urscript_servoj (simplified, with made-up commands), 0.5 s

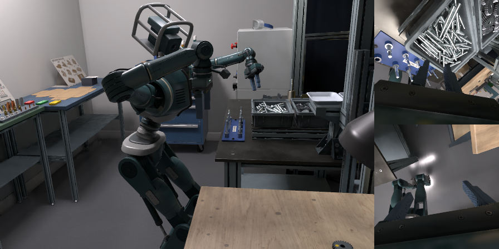R joints -1 107 31 117 -60 107 -144, 309 -368 1098, 0 0 -100, 0 -100 0, 110. L joints 95 87 -78 94 -62 86 53, 427 417 1024, 25 -49 -84, 60 -60 53, 32. Torso joints 332. Base. Camera 575 -1472 1410, -27 91 -30, 96 27 -4
right: servoj([-0.0230, 1.8744, 0.5436, 2.0353, -1.0475, 1.8652, -2.5097])
right: rq_move(0)
left: servoj([1.6504, 1.5147, -1.3668, 1.6486, -1.0799, 1.4980, 0.9289])
left: rq_move(180)
set_torso([0.332])
set_base([0.000, 0.000, 0.0000])

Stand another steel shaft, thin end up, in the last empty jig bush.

right: servoj([-0.0214, 1.8850, 0.5496, 2.0234, -1.0365, 1.8706, -2.5143])
left: servoj([1.7857, 1.0401, -1.5086, 1.2624, -1.2873, 1.7510, 1.8992])
set_torso([0.327])
set_base([0.000, 0.000, 0.0001])
